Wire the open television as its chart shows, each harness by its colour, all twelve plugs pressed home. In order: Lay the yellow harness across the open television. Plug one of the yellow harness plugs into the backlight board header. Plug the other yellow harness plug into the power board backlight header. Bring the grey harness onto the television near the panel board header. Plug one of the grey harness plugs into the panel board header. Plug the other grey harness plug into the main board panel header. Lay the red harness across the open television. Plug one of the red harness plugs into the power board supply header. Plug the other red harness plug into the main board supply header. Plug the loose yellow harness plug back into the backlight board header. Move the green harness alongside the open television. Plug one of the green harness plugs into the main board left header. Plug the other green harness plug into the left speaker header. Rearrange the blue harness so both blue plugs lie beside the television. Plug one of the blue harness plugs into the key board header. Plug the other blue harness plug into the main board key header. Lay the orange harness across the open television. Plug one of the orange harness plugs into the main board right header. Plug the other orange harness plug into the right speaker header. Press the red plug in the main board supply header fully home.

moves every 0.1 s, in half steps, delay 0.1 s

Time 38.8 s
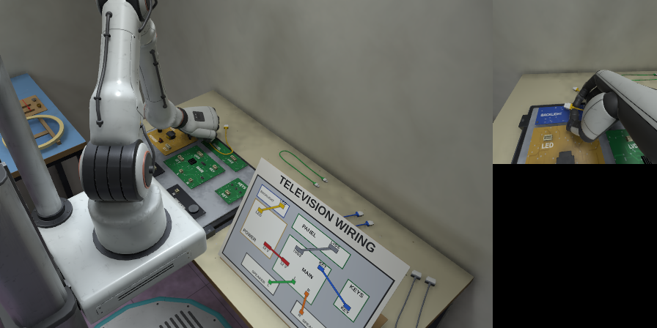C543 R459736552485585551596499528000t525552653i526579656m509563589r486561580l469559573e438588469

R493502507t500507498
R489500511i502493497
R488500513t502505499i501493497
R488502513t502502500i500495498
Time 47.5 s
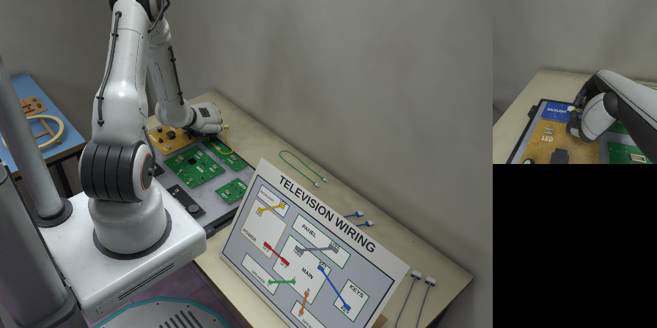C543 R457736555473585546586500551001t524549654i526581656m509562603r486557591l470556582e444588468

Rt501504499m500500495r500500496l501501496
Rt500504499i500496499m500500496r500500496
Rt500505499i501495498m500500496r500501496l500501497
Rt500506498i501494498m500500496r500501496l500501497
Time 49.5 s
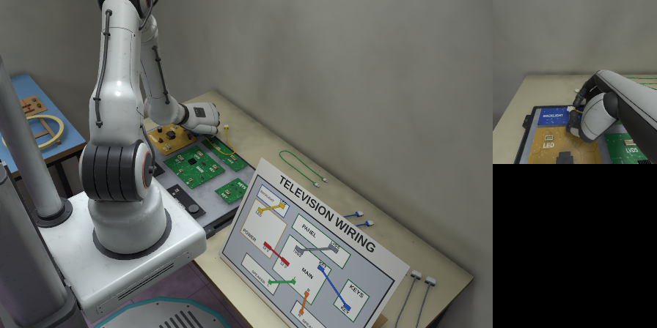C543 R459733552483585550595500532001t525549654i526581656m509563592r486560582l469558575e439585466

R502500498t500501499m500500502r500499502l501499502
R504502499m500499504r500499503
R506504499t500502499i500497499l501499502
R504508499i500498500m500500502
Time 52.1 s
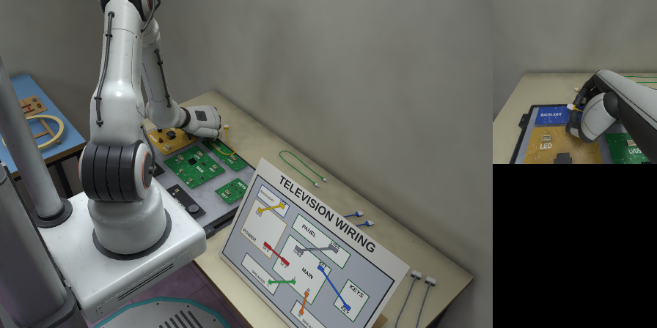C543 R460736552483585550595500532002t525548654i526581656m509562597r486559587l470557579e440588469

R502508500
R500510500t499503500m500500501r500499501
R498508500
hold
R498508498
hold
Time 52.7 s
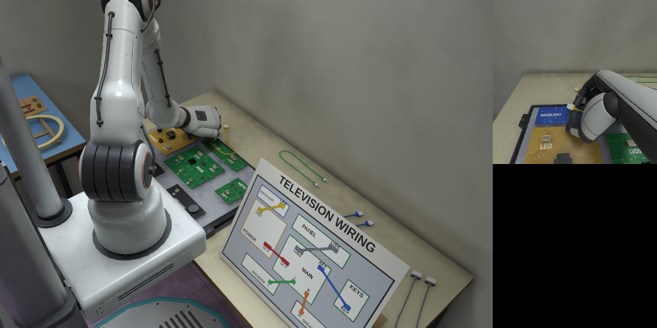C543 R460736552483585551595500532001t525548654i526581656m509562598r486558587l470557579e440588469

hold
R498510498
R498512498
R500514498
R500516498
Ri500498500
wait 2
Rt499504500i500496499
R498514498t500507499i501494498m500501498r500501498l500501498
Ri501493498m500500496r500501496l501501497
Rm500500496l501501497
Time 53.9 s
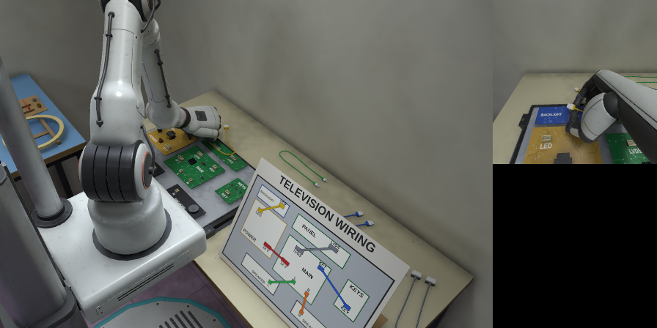C543 R460736552483585551595500532001t526549653i526581656m509562596r486559585l469558577e440588469

Rt500507499m500500496r500501496l500501497
Rm500500496r499501496l500501497
hold
Ri501493497m500501497r499502498l500501498
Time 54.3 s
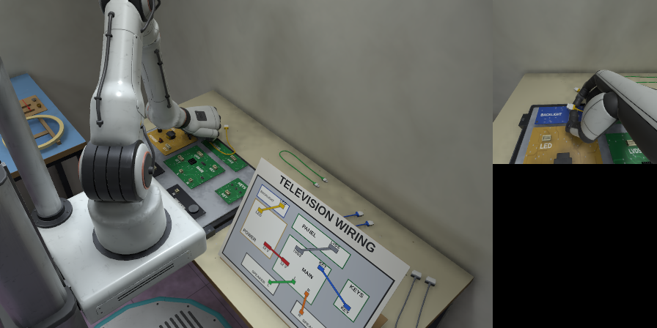C543 R460736552483585551595499532001t525549653i526580656m509562591r486560581l469559574e440588469

R500512500
R500504498
R500494498
R500484498
R500476498t500506498i501494498m500501500r500500499
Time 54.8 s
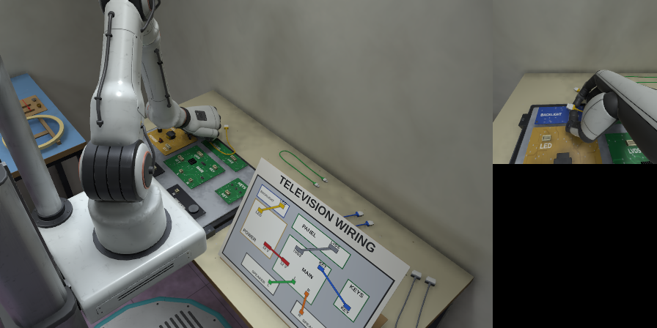C543 R460736552483585550595500532001t525549654i526580656m509563589r485561580l469560573e440587468

R500482498t500504498i501496498
R498494498502500500500t500503499m500500502r500500501l501499501
Rm500499503r500499502l501499502
Rm500499503r500499503
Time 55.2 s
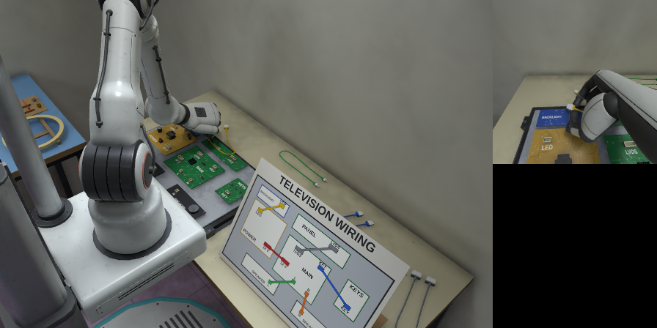C543 R460733552483584551595499532002t525549655i526581657m509564590r486561580l469559573e439585466

R500498498t501505498m500499503l501499502
R502490498500498498500t501508497i501493497m500500501
R502480500499494494500t502511495i502490495m500500499r500500499l501500500
R500470502496486485500m500501497r500501498l500501498
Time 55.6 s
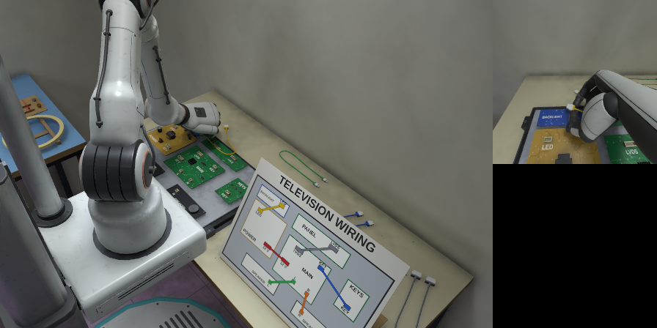C543 R460732552484585551594498533001t525549654i526581657m509563593r486560583l469558575e439584465

R500462502495476475500t501510496r500501497
R500462500492468465500t501511495i502489494m500501498l500501498
R502466500491462457500t501513495i502487493
R500474500490458454500t502515493i502485491m500500499
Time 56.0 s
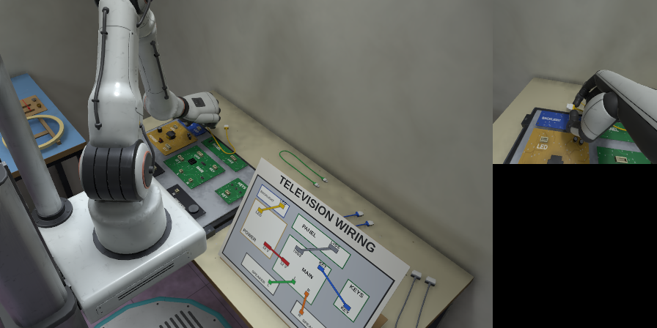C543 R461724552494590544583481552001t525550654i527580657m509564590r486560580l469559573e439580461

R500480502488458454500t502517493i503483491
R500484500488460454500t502514494i503487494r500501499
R498486500488460454500t502516492i502485492
R498490498488460454500t499498501i497502502m499498516r500496514l501496512
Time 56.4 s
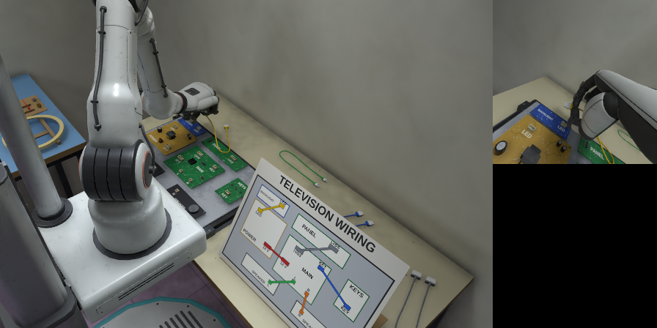C543 R462720552515592536552462577000t525557652i527572653m509564589r486561580l469559572e439579460

R498492500490462454500t501507498i501494498m499498513r500496511l502497510
R498492500490462454500t502515493i502487493m500500505r500499505l501499504
R496494498488462454500t503519490i504483490m500500495r500500496l501501496
R496496498487462456500t503519489i503482489r500500496
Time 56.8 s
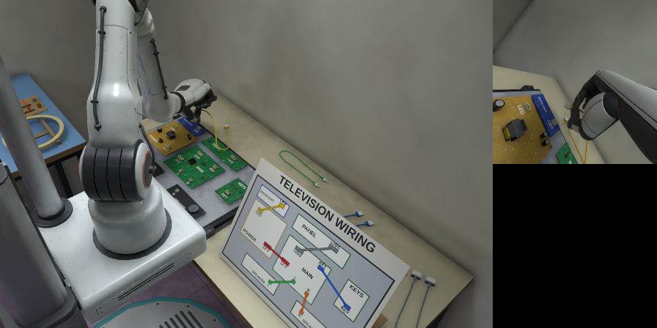C543 R462718553538586535511458590000t525558653i528573655m509562600r486558589l470557580e439580460

R496498498488462454500m500500496r500501496l501501497
R496498498488464454500t503519490m500500496r500501496l500501497
R496498498488464454500m500500496r500501496l500501497
R496498498488462452500m500501496r499501496l500501497
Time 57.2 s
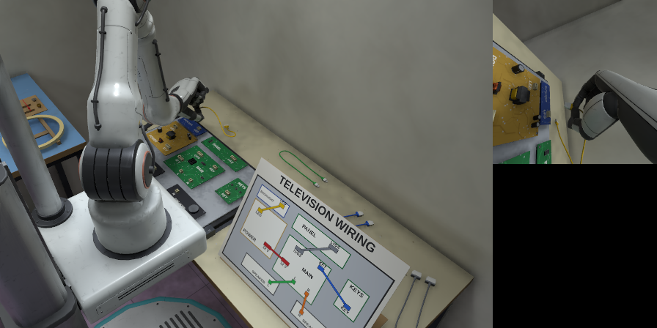C543 R462717553557572540471471591000t524558653i527572655m509562594r486558583l470558576e439580461

R496498498488464454500l500501497
R496502498489468458500m500502498r499502498l500501498
R497508496492474467500m500502498
R499510496495482479500r500502499
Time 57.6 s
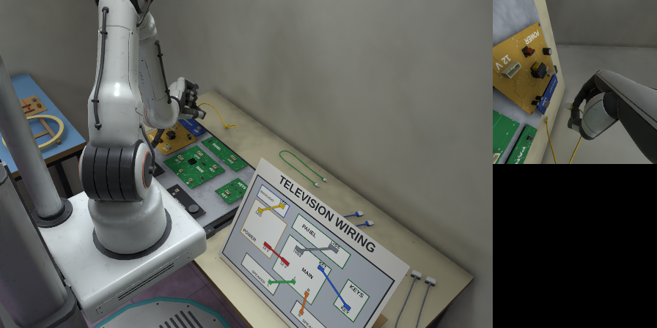C543 R462717553567554551443494582000t524558653i527573655m509563590r486560580l469559573e440582463

R498510498497490490500
Rt503518490i503484490
Rt502514493i502487493m500500499r500501498l500501499
Rt501509496i501491496m500500498r499502498l500501498
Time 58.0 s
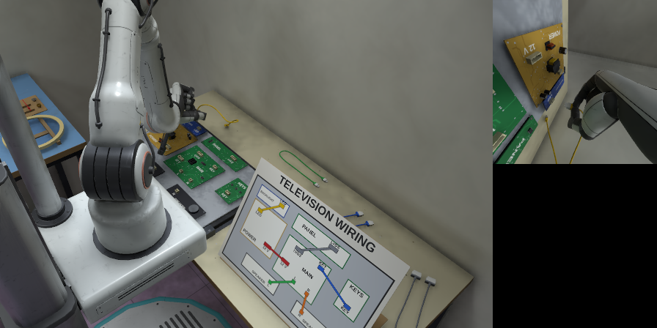C543 R462719553568550554437500578000t524558653i527573655m509564589r486561580l469559572e440583464

Rt502508497i501492497m500500499r499501499l500500499
Rt501509496i501492496
Rm500500501l501500501
Ri501491495l501500501
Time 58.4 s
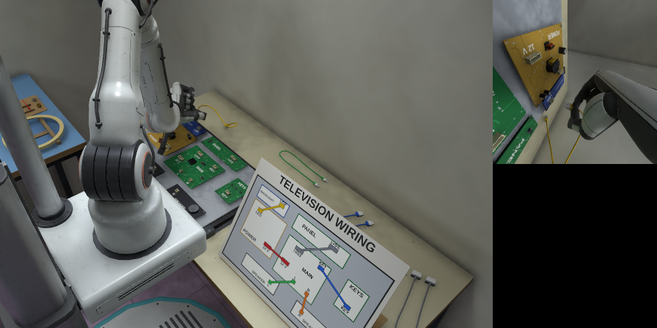C543 R462719553567550554437500578000t524557654i527573656m509564588r485562578l468560571e440583464

hold
hold
hold
hold
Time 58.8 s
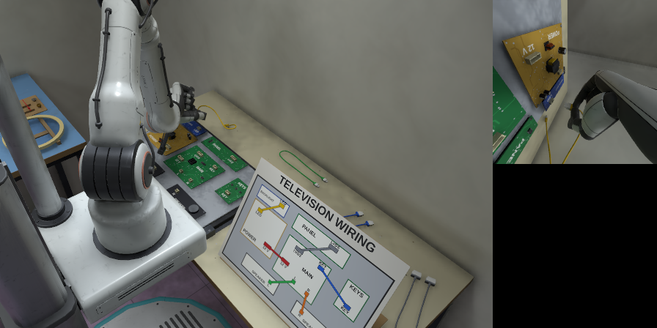C543 R462719553567550554437500578000t524557654i527573656m509564588r485562579l468560572e440583464

Rm500500501
hold
hold
hold
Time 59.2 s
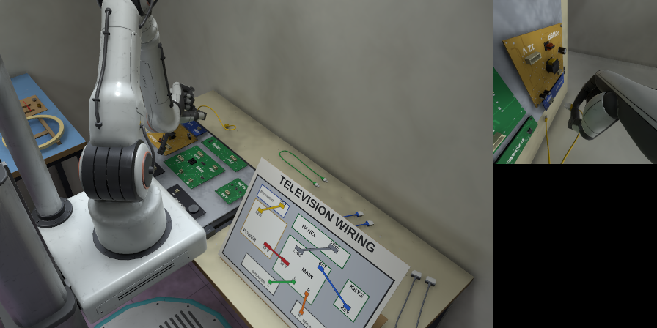C543 R462719553567550554437500578000t524557654i527573656m509564589r485562579l468560572e440583464

hold
hold
hold
hold
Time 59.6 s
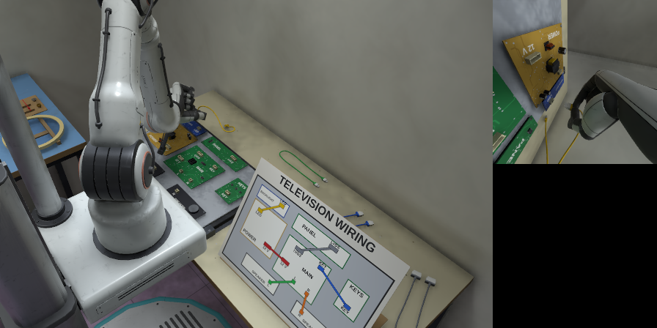C543 R462719553567550554437500578000t524557654i527573656m509564589r485562579l468560572e440583464

hold
hold
hold
hold
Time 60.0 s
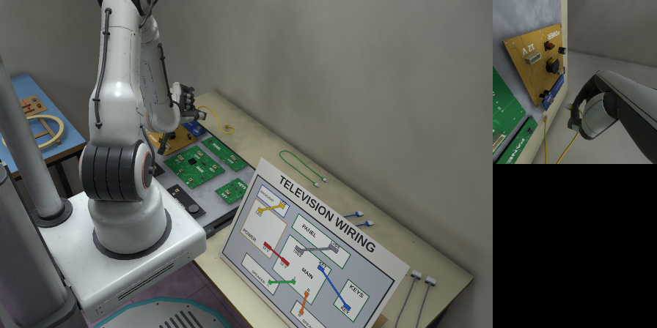C543 R462719553567550554437500578000t524557654i527573656m509564589r485562579l468560572e440583464

hold
hold
hold
hold
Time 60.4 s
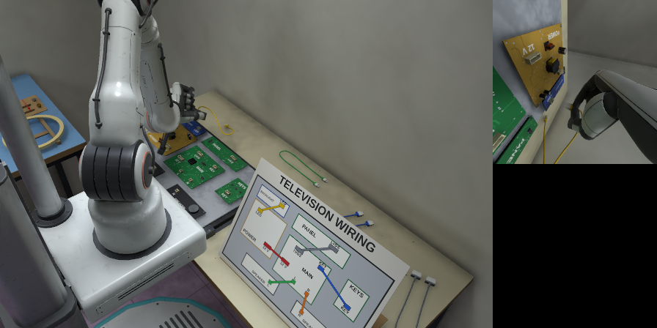C543 R462719553567550554437500578000t524557654i527573656m509564589r485562579l468560572e440583464

hold
hold
hold
hold
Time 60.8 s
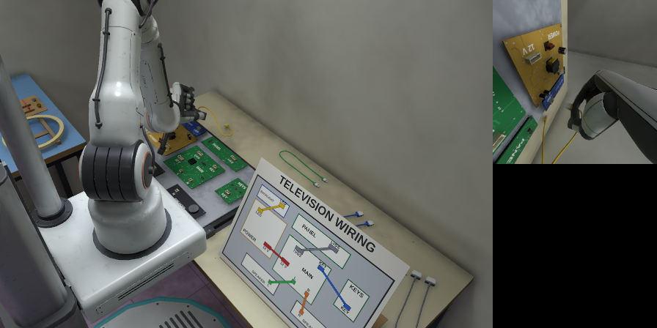C543 R462719553567550554437500578000t524557654i527573656m509564589r485562579l468560572e440583464

hold
hold
hold
hold
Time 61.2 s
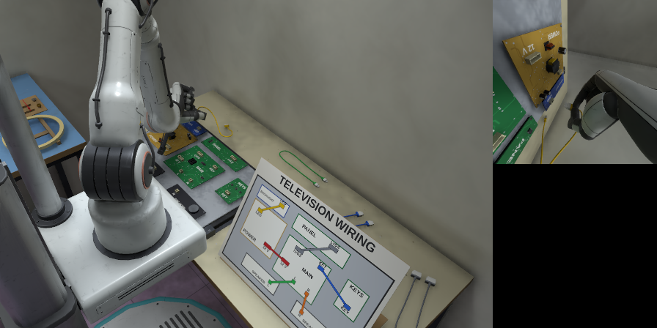C543 R462719553567550554437500578000t524557654i527573656m509564589r485562579l468560572e440583464

hold
hold
hold
hold
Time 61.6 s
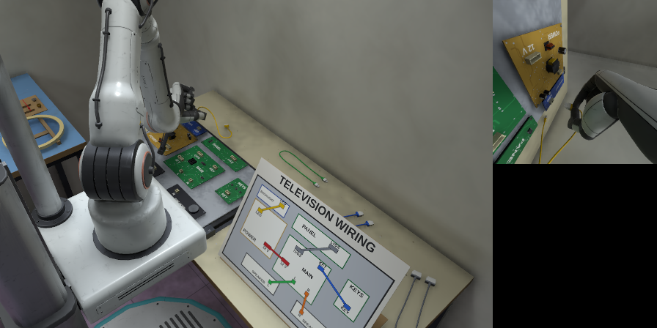C543 R462719553567550554437500578000t524557654i527573656m509564589r485562579l468560572e440583464

hold
hold
hold
hold
